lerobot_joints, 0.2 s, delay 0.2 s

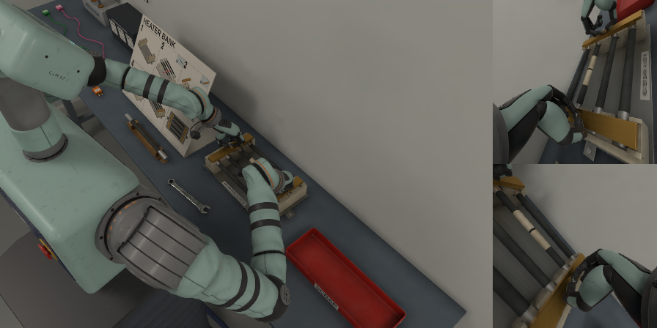R joints 21 26 -38 104 32 -93 80, 452 -143 58, 0 0 -100, 100 -8 0, 4, tips 15 27 90, 15 49 92, 6 36 62. L joints 54 42 -76 88 63 -43 34, 487 87 58, 0 0 -100, -71 71 0, 4, tips 14 -27 91, 15 -51 92, 6 -36 62. Torso joints 393. Base. Camera -108 -540 1011, 46 44 -77, 68 -74 -1
{"right_j1.pos": 21.0, "right_j2.pos": 25.6, "right_j3.pos": -37.8, "right_j4.pos": 103.6, "right_j5.pos": 31.9, "right_j6.pos": -93.2, "right_j7.pos": 79.8, "right_grip.pos": 5, "right_thumb_x.pos": 14.7, "right_thumb_y.pos": 26.7, "right_thumb_z.pos": 90.4, "right_index_x.pos": 15.1, "right_index_y.pos": 49.5, "right_index_z.pos": 91.6, "right_middle_x.pos": 5.5, "right_middle_y.pos": 36.4, "right_middle_z.pos": 61.9, "left_j1.pos": 54.3, "left_j2.pos": 41.7, "left_j3.pos": -75.5, "left_j4.pos": 88.3, "left_j5.pos": 62.9, "left_j6.pos": -42.6, "left_j7.pos": 33.8, "left_grip.pos": 5, "left_thumb_x.pos": 14.3, "left_thumb_y.pos": -26.7, "left_thumb_z.pos": 90.7, "left_index_x.pos": 15.0, "left_index_y.pos": -50.9, "left_index_z.pos": 91.6, "left_middle_x.pos": 5.6, "left_middle_y.pos": -36.5, "left_middle_z.pos": 61.9, "t1.pos": 393.1, "forward.pos": 0.0, "left.pos": 0.0, "turn_left.pos": 0.0}

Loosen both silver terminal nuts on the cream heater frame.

{"right_j1.pos": 23.4, "right_j2.pos": 33.1, "right_j3.pos": -40.9, "right_j4.pos": 103.9, "right_j5.pos": 39.9, "right_j6.pos": -80.2, "right_j7.pos": 63.3, "right_grip.pos": 0, "right_thumb_x.pos": 15.1, "right_thumb_y.pos": 34.9, "right_thumb_z.pos": 87.1, "right_index_x.pos": 16.5, "right_index_y.pos": 41.2, "right_index_z.pos": 87.4, "right_middle_x.pos": 5.5, "right_middle_y.pos": 36.5, "right_middle_z.pos": 57.4, "left_j1.pos": 49.2, "left_j2.pos": 39.5, "left_j3.pos": -69.8, "left_j4.pos": 92.0, "left_j5.pos": 50.1, "left_j6.pos": -55.4, "left_j7.pos": 58.2, "left_grip.pos": 0, "left_thumb_x.pos": 15.4, "left_thumb_y.pos": -33.3, "left_thumb_z.pos": 86.5, "left_index_x.pos": 17.0, "left_index_y.pos": -43.7, "left_index_z.pos": 87.3, "left_middle_x.pos": 5.6, "left_middle_y.pos": -36.5, "left_middle_z.pos": 58.9, "t1.pos": 393.0, "forward.pos": 0.0, "left.pos": 0.0, "turn_left.pos": 0.0}
